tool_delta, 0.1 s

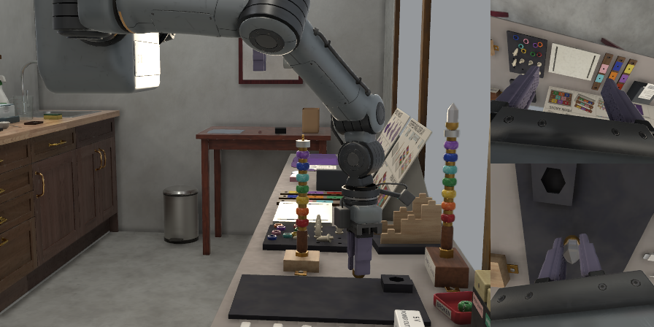R 214 379 1162, 0 100 0, 20 0 -98, 23. L 40 8 1782, 0 100 0, 9 0 100, 94. Base. Camera 1242, 0 15 99, 100 0 0

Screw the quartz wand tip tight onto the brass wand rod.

R496482458500500467477 L500500500 B500500500
